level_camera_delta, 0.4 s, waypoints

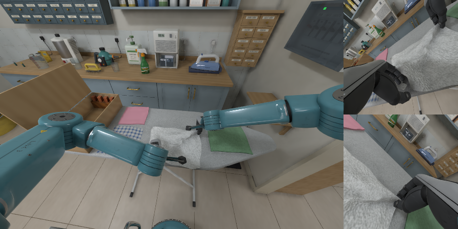R 145 489 389, 0 100 0, 11 0 99, 0, tips 15 39 124, 20 53 126, 4 53 124. L -60 490 247, 0 100 0, 25 0 -97, 33, tips 15 -23 124, 21 -71 125, 4 -71 125. Base. Head 6 43. Camera 1394, 0 68 73, 100 0 0

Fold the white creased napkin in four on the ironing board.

R500500500500500500528t500485500i501517500m500517501 L500500500500500500501t500500500i500500500m500500500
